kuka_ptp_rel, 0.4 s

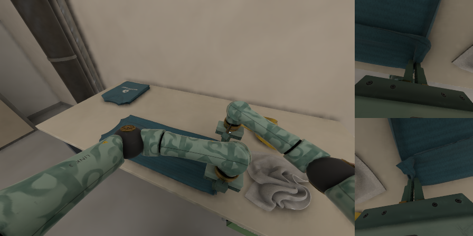R joints 70 25 -62 75 101 -117 -83, 574 -179 851, 0 1 -100, 28 96 1, 4. L joints 79 -7 -92 89 106 -110 116, 360 -115 851, 0 0 -100, -28 -96 0, 6. Torso joints 295. Base. Head 7 40. Camera 169 10 1339, 76 9 -64, 12 -99 0

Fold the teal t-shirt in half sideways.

R: PTP_REL {A1 6.34, A2 -2.29, A3 -1.56, A4 -0.92, A5 7.85, A6 -6.58, A7 5.80}
R: GRIP(2.0)
L: PTP_REL {A1 7.03, A2 3.20, A3 2.22, A4 5.18, A5 8.75, A6 -2.38, A7 2.81}
L: GRIP(3.8)
